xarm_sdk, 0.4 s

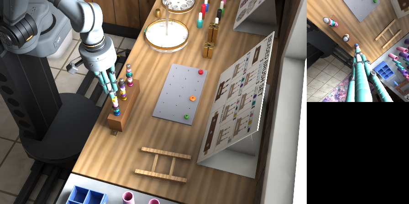R 458 -242 186, 11 1 -99, 99 0 11, 19. Base. Camera 838 -956 1122, -19 59 -78, 96 29 -2
arm.set_servo_cartesian([457.9, -242.2, 186.2, 173.4, -0.6, 90.0])
arm.set_gripper_position(123)
base.move(0.0, 0.0, 0.0)

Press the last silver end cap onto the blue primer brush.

arm.set_servo_cartesian([457.7, -242.2, 183.4, 173.3, -0.6, 90.1])
arm.set_gripper_position(92)
